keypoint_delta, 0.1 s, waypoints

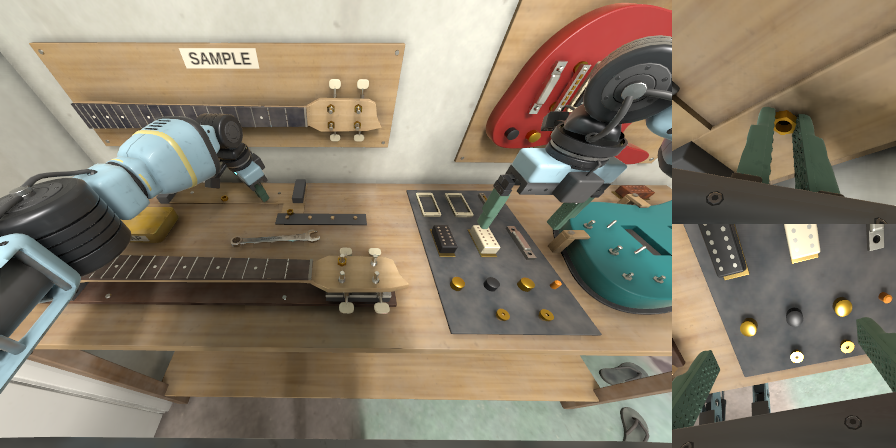R 311 283 279, 0 100 0, 100 0 -1, 110. L -211 428 526, 18 97 17, -68 0 74, 16. Base. Camera 1299, 0 72 69, 100 0 0

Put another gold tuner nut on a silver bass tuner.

R499501502505500497496499498 L501502500510500490488500514 B499500500
